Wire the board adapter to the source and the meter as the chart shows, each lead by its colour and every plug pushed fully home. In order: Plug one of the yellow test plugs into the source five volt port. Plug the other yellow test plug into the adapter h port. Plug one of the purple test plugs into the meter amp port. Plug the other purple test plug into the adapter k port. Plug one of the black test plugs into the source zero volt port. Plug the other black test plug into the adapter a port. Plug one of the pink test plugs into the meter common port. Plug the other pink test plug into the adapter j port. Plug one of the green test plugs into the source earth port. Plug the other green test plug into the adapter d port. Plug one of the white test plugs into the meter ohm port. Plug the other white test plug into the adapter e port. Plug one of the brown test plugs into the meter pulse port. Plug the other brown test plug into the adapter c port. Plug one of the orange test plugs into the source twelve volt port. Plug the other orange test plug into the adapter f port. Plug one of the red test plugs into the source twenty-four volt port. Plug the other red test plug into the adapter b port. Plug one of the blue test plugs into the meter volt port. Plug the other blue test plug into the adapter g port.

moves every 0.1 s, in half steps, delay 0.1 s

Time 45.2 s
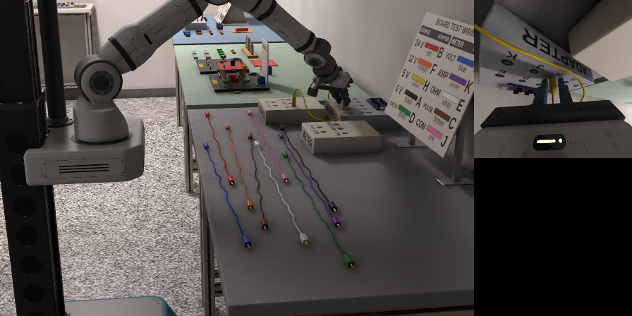C519 R580630785544576548424502565020e480535730

R487414482490494504500
R483406468482492507500
R481408449476492507500
R478420429476492509500
R475440411476490509500
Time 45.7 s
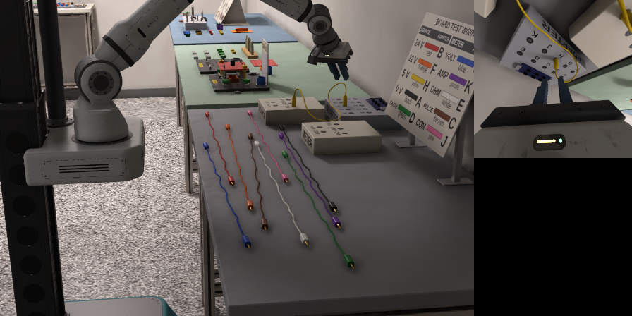C519 R576607777538584540420507560020e473524727

R475458399474490509500
R475474393474490509500
R475486389476490509500
R477498385476490509500
R477506385474490509500
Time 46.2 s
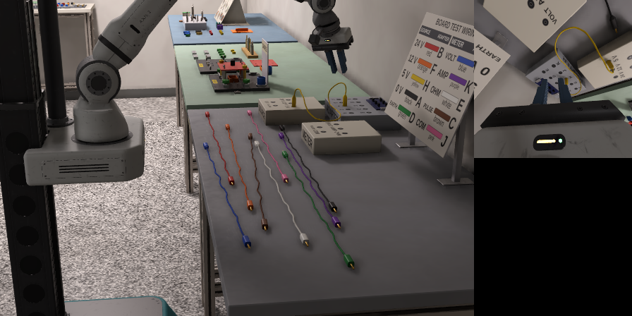C519 R569599749529593523415514550020e466516717

R477512387474490509500
R477516387476490509500
R477520387476490509500
R479522387474490509500
R479522387474490509500
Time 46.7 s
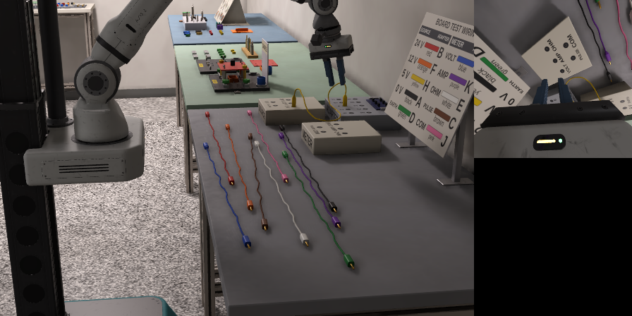C519 R564602719520598504409517539020e465514709

R479520387474490509500
R479520387474490507500
R479520389476490507500
R479520389476490509500
R479520387474490509500
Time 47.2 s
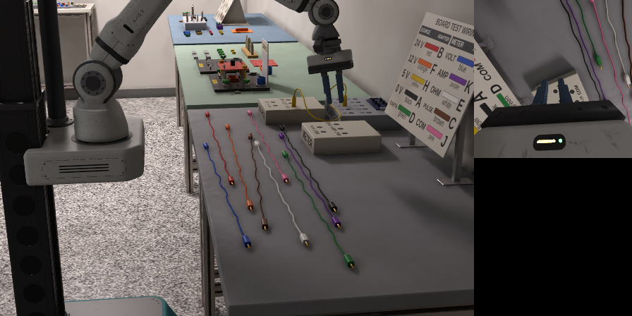C519 R558608688514598484405518526020e465514702

R479520389474490509500
R479518389474490507500
R479518387476492507500
R481518387476490509500
R481520389474490509500
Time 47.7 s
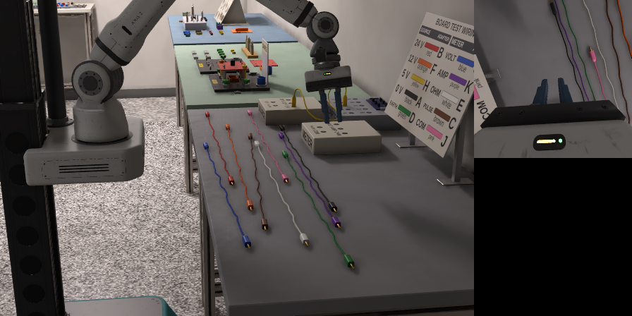C519 R553613658510593464402516514020e466515693

R481520391474490507500
R479520391474490507500
R479520389474490507500
R481524389476490509500
R483526390476490509500
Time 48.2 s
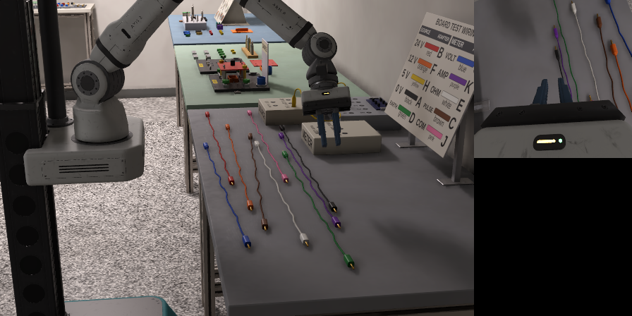C519 R548618628508583444401511501020e468519684

R483530392474490507500
R483534394474490507500
R485542400476492507500
R489550408478492507500
R494552436482492505500
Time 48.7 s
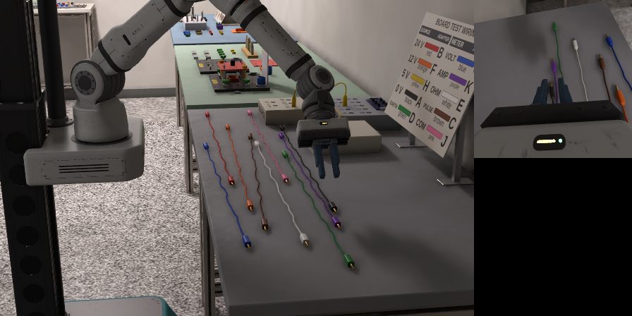C519 R544627600508570429400503491020e472527673

R497548464488496502500
R500530486
hold
hold
hold
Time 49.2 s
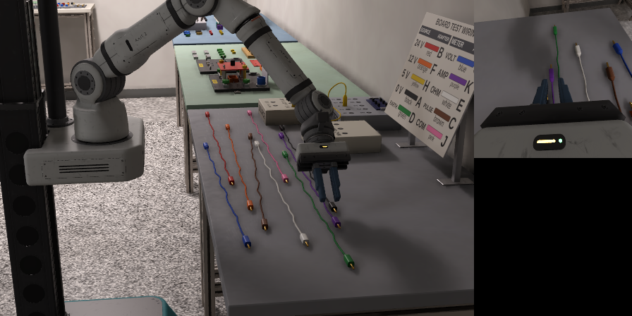C519 R544635593509564424401500489020e476535667

R504504484
R509508468
R511516458
R511522460
R507528472
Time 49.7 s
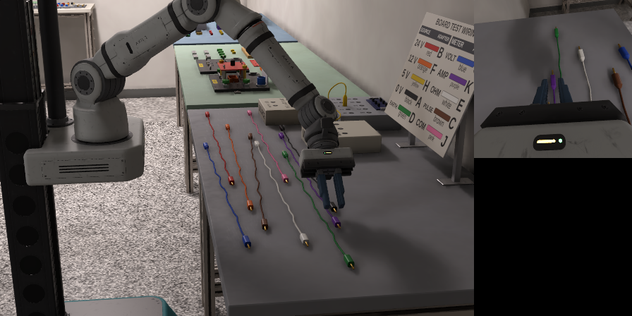C519 R546638586508565424401500489020e477539664

R504526486
R502514496
R500506500
R500504500
R500506500
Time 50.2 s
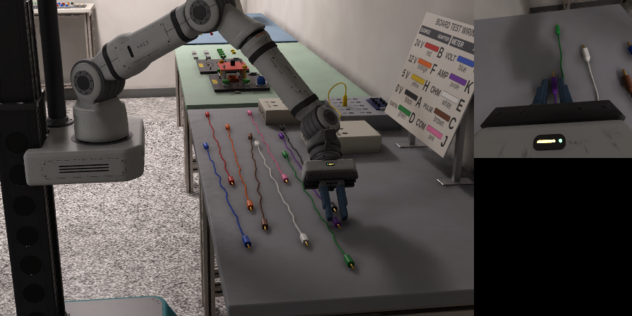C519 R547642584509564424401500489020e479544661

R500506500
R500504500
hold
hold
hold
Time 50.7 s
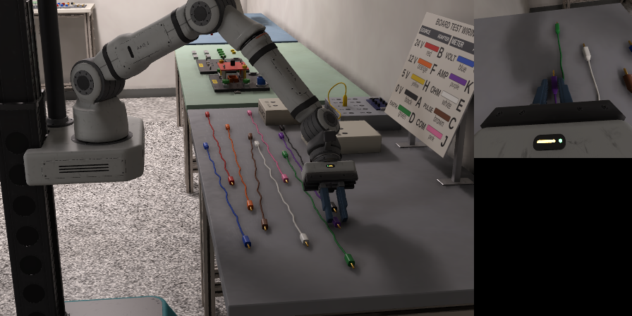C519 R547643584509564424401500489020e480544661

R500502500500500500480
hold
hold
hold
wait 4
R500472502506502498500
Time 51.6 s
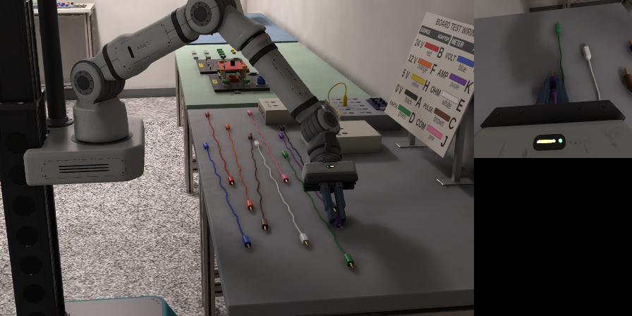C519 R547643584509564424401500489011e480545661

R500440506512506494500
R501414520520512489500
R503408538528516487500
R508408558532516487500
R510416572532516487500
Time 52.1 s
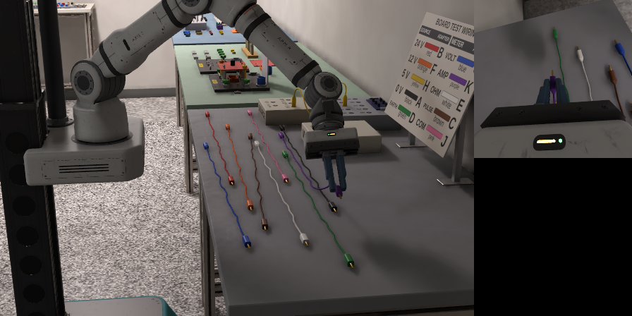C519 R547625589508575435400509499011e474534664

R512430586534518487500
R515442598534518485500
R515450606534518485500
R515458610534518487500
R517466612534518487500
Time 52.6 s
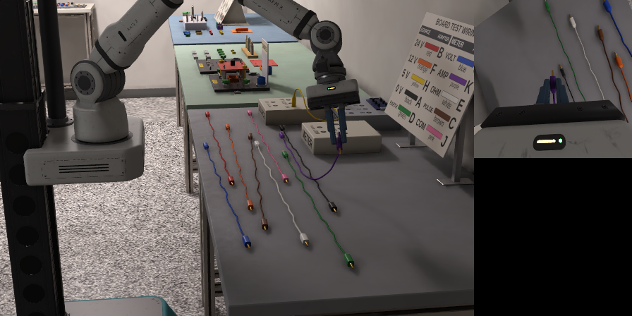C519 R550609614510590458404520519011e467521673

R519472613532518487500
R517476618532518485500
R517480620534516485500
R517482618534516485500
R517484618534518487500
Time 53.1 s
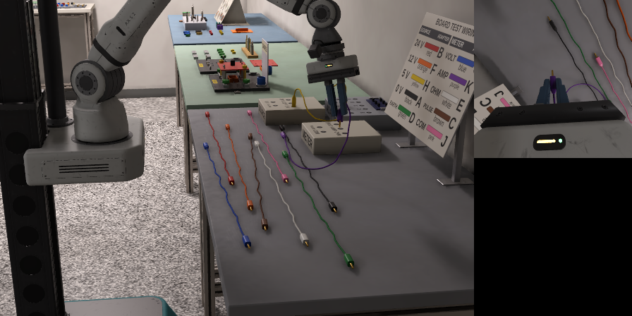C519 R555601644518597483411523540011e462515682

R519484617534518487500
R519484617534518487500
R519488617534518485500
R517490618534518485500
R517494618534516485500
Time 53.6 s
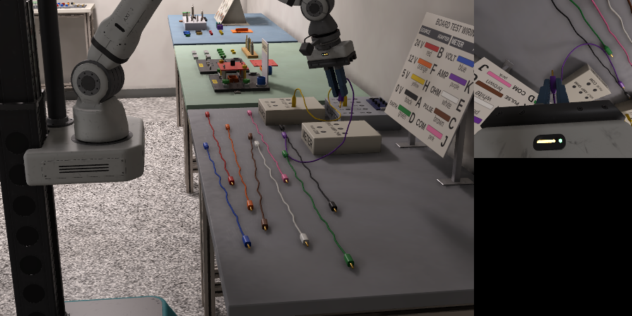C519 R560598675529595508423519561011e458510689

R519500619532516485500
R519510617532518485500
R519518613534518485500
R519536606534518485500
R517556594532516487500
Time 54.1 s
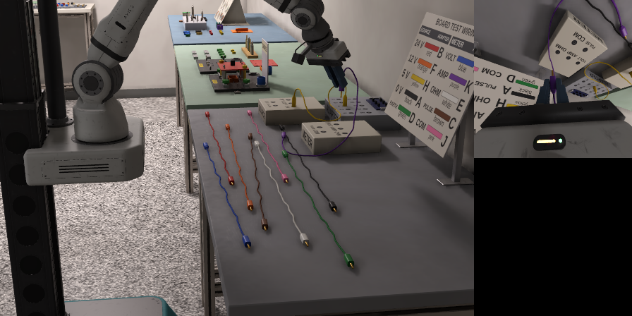C519 R565599706545585529435508576011e456508697

R512580570524512491500
R505592542514508494500
R503584522
R500562514
R498534508
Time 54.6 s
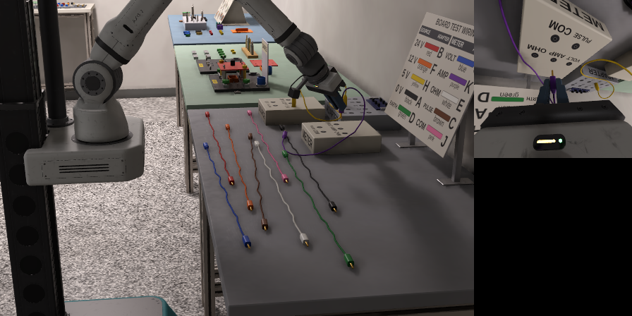C519 R567619719553577537442500582011e464513700

hold
hold
hold
hold
R502504502
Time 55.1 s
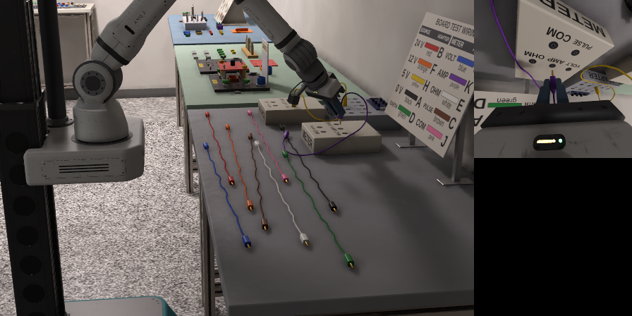C519 R567622720552577537442500582011e466515701

R504510502
R502514502
R500512500
R498512500
R500512500
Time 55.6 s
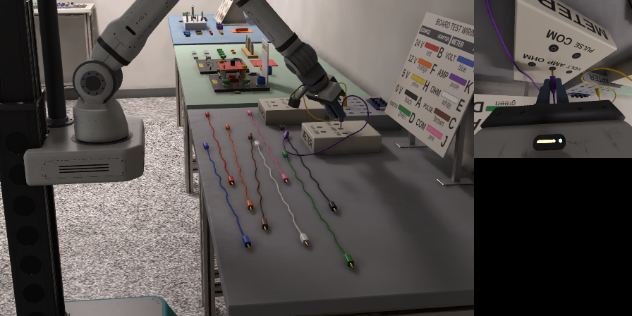C519 R567625721552577537442500581011e468516701

R500510500
R500508500
hold
hold
hold
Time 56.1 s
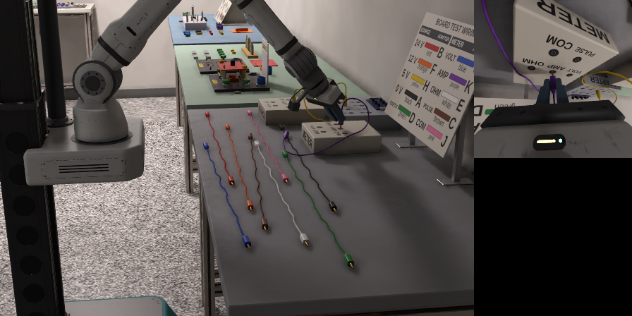C519 R567627721553576537442500582011e469517701

R500512500
R500520500
R500526500
R500526500
R500528500500500502500
R500530500
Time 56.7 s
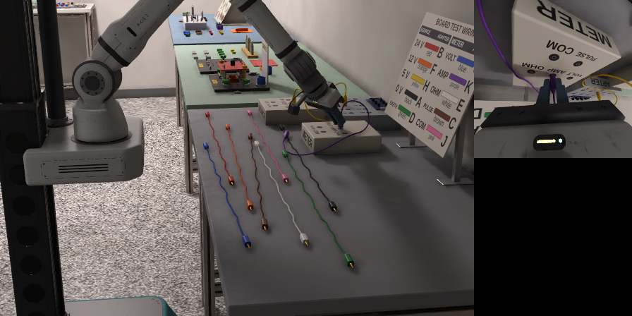C519 R567629721553576538442500581011e471519701

hold
hold
R500514500
R500504500
R500500500
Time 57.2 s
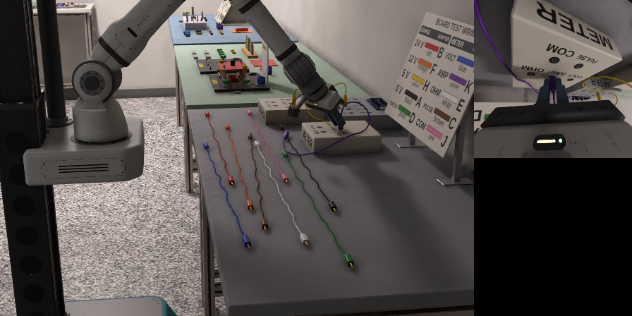C519 R567630721554575538442500581011e471519700

R500496500
R500494500
hold
hold
R500498500500500498510
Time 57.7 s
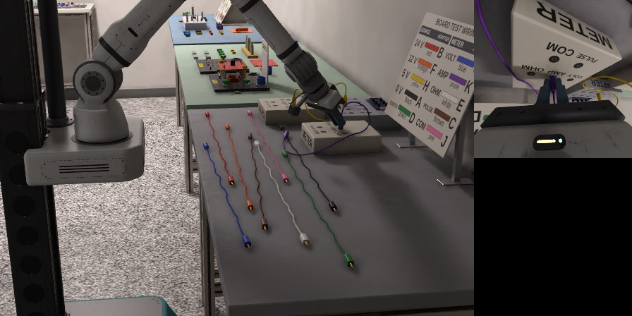C519 R567630721552577537442500582011e471519701

R500500500500500498509
hold
hold
hold
hold
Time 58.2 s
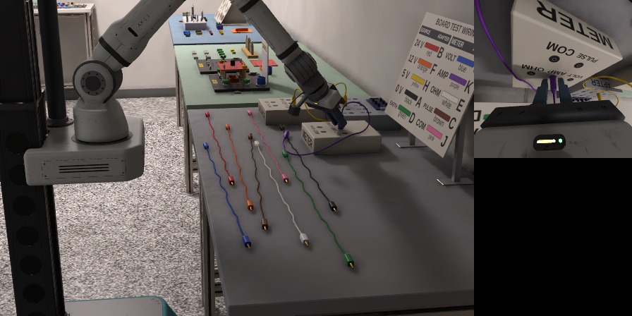C519 R567630721553576537442500582020e471519701

hold
R496472498502500502500
R492446494504504502500
R490442494510512508500
R492456498518520515500
R496464498523524517500
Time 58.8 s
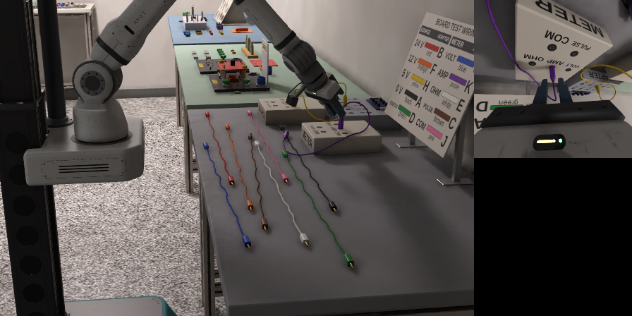C519 R566621720552576538445495584020e466515700

R492464498523524517500
R490464498523524517500
R490464498523524519500
R490466498523524519500
R488464500523524519500
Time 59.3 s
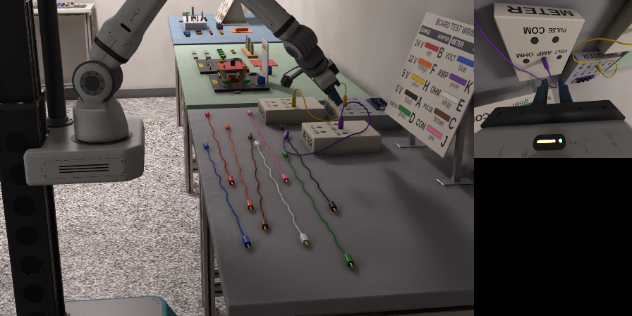C519 R564612719548577543468470590020e461511699

R486466500523524519500
R484466500523524519500
R480468501521524519500
R476472503521524521500
R472476505521524521500
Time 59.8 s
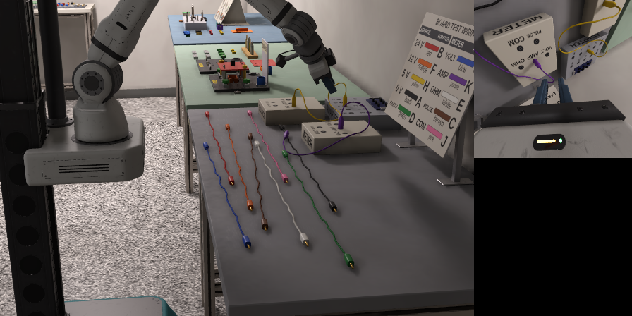C519 R560603719544576547496449586020e456508698

R468482505521526521500
R464490505521524519500
R464500507521524519500
R466508507521524521500
R466512509521524523500
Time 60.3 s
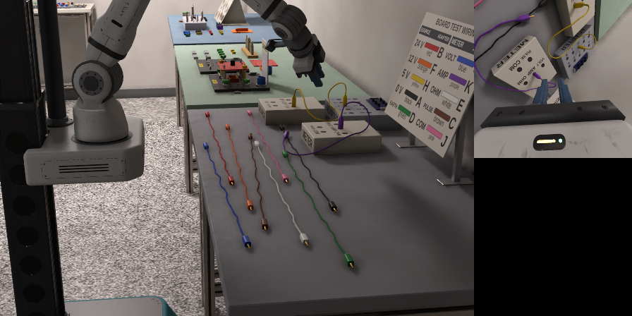C519 R551599721541575552526436572020e450504698

R468516509519524523500
R468518509519524521500
R470520509519524521500
R472522507519524523500
R472524507519522523500
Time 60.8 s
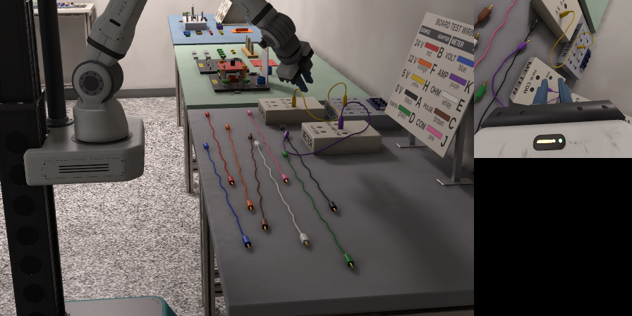C519 R543603723538574556554433551020e447503698

R472524509519522523500
R474524509519524523500
R476526509519524523500
R478528509519524523500
R478528509519524523500
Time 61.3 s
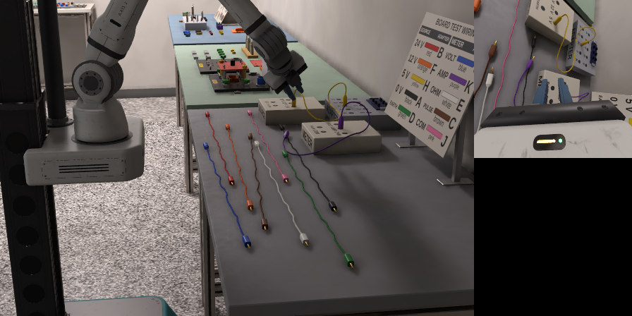C519 R536610725535572561577441526020e449504698

R478528509517522524500
R480530509517522526500
R484530508519522525500
R484532508519522525500
R486532508517522526500
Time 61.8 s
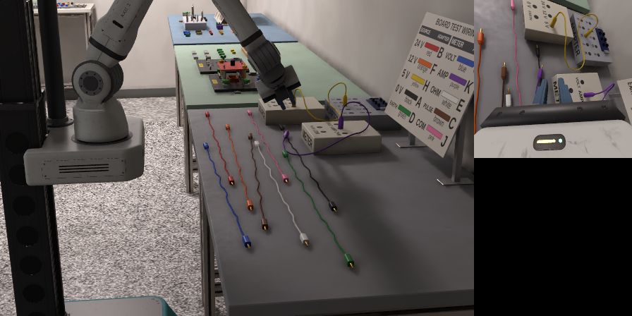C519 R530618727532569565591459499020e453506697

R488532508517522526500
R490534508517522526500
R494534508517524526500
R496532508515522526500
R496532508515520524500
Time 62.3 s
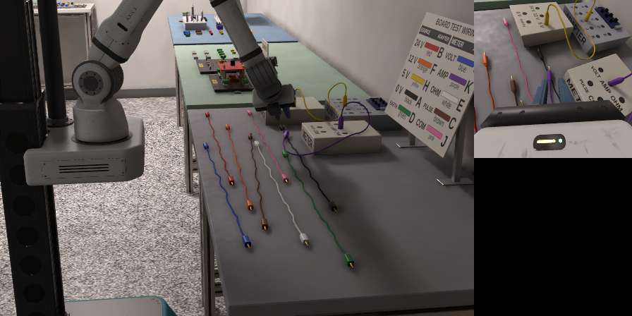C519 R528627730530566569595484474020e460510695

R500534506511514518500
R500534506506508512500
R500522504
hold
hold
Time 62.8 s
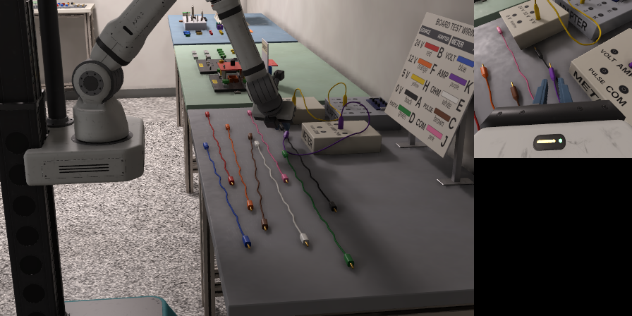C519 R528635731528564571593500463020e467516695

hold
R509504518506500498500
R515512536512498498500
R517522544516498496500
R515526540520496495500
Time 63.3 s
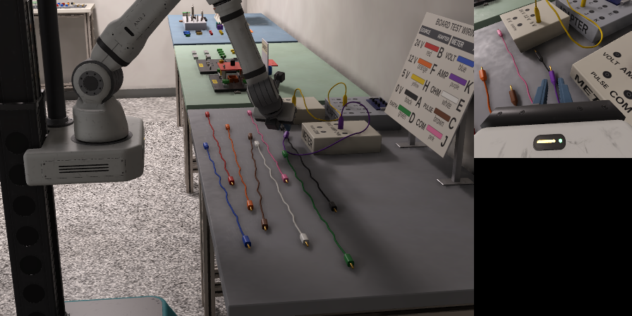C519 R529636735528561574593501464020e469518696

R509528526
R504526512
R500514504502500498500
hold
hold
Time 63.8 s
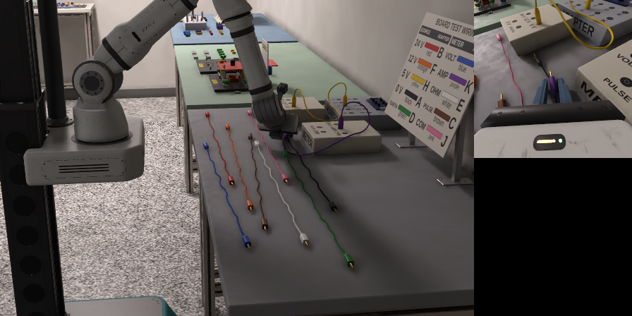C519 R531643741528553580594502466020e477526697

hold
hold
hold
R500500500500500500480
hold
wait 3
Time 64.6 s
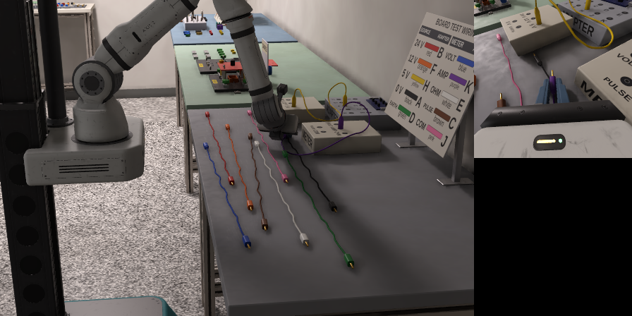C519 R531643741528553580594502466012e478526697

hold
hold
hold
hold
hold
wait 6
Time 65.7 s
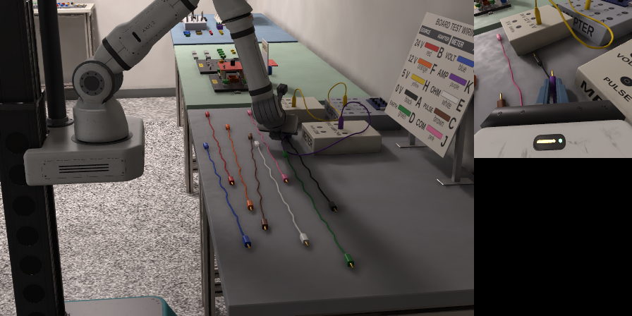C519 R531643741528553580594502466012e478526697

hold
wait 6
R500480500494496498500
R500460498488492494500
R498450498482486489500
R500452500476482487500
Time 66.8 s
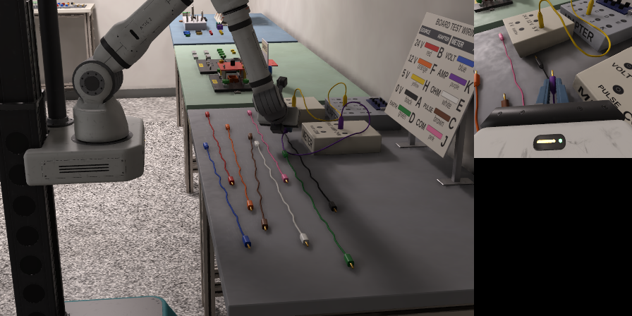C519 R531637741527557578595497469012e474522697

R504452502472480485500
R506452502472480485500
R508452502472478485500
R510452502472478485500
R512454504470478485500
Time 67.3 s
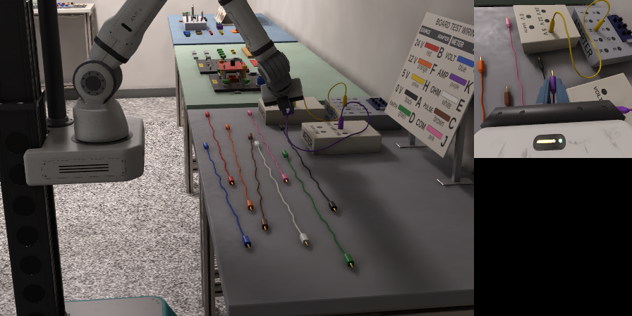C519 R532625741522572566597478491012e462511702

R516454506470480485500
R520456507472480485500
R524458509472480485500
R526460511472478485500
R528462513472478485500
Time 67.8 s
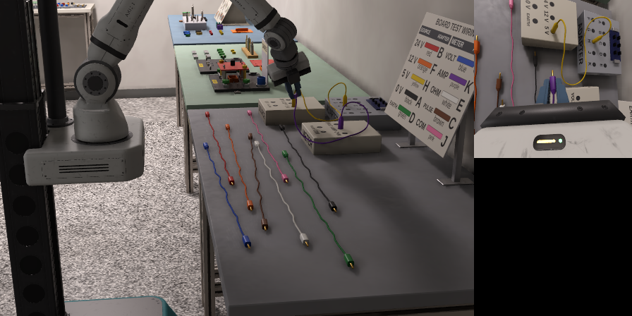C519 R538613743522584549592465518012e453506707

R530466513471480483500
R534466515471480483500
R536468517472478485500
R539472519472478485500
R541478519472480485500
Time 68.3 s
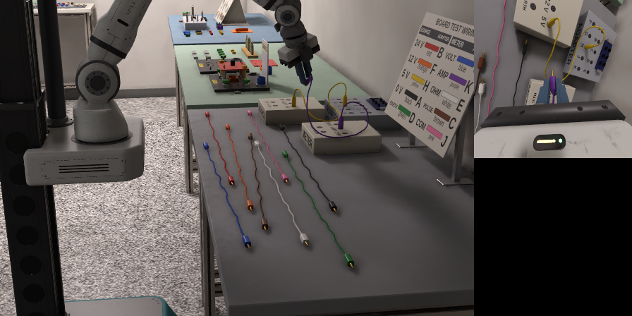C519 R547604747527591530580461545012e451505712

R541478519471480483500
R543480521471480483500
R545482521472480485500
R545486521472478485500
R547490521472478485500
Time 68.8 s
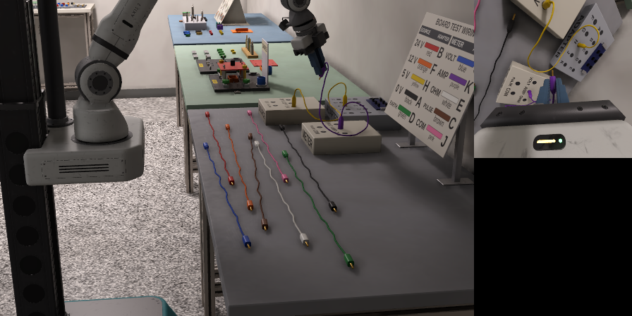C519 R558599752537592512563465569012e454508719

R547492523471480483500
R547496525471480483500
R545504525471478483500
R545510521471478483500
R543520519471480483500
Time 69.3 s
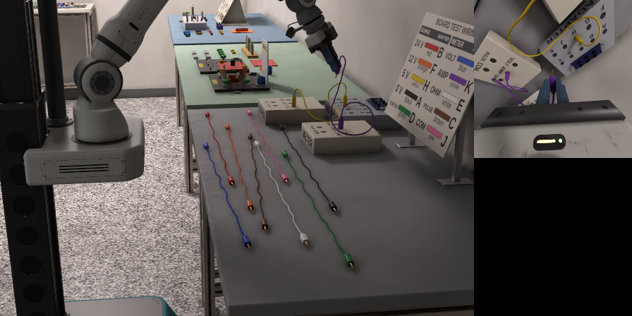C519 R570599758550587497543478588012e460514726

R536528517472480485500
R530536515472478485500
R524544511472480485500
R518560509480486487500
R516574508488490492500
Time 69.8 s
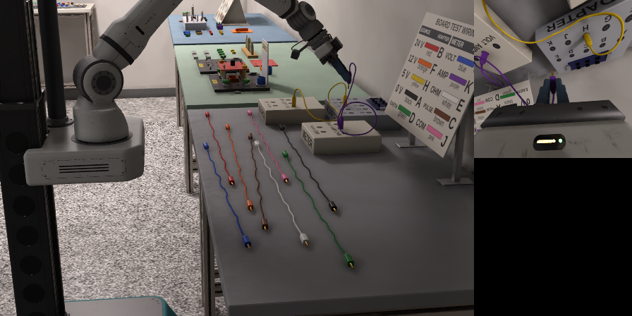C519 R579608762563577486524498597012e467521733

R514572506494494496500
R508558506
R502532504
hold
hold
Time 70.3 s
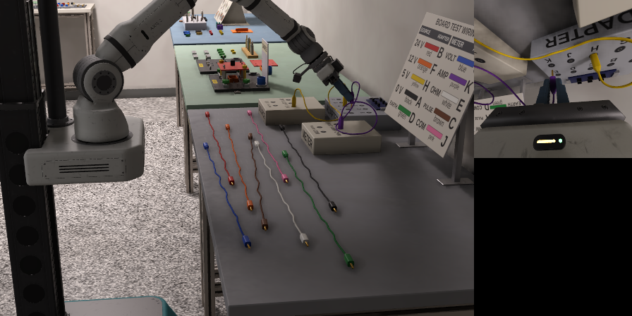C519 R582623764565574486521501598012e473529737

hold
R500504498
R502508496
R500512498
R500510500
R500510500
